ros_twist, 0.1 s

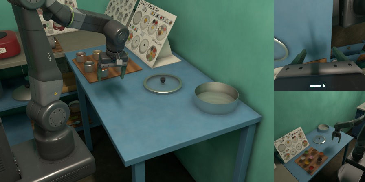R 365 92 127, -7 27 -96, -98 16 12, 92. Base. Camera -105 -955 743, 42 74 -52, 86 -51 -4

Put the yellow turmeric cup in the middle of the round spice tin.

twist: {linear: {x: 0.036, y: 0.110, z: -0.010}, angular: {x: -0.24, y: -0.02, z: 0.70}}
gripper: {position: 0.089}
cmd_vel: {linear: {x: 0.000, y: 0.000}, angular: {z: 0.00}}
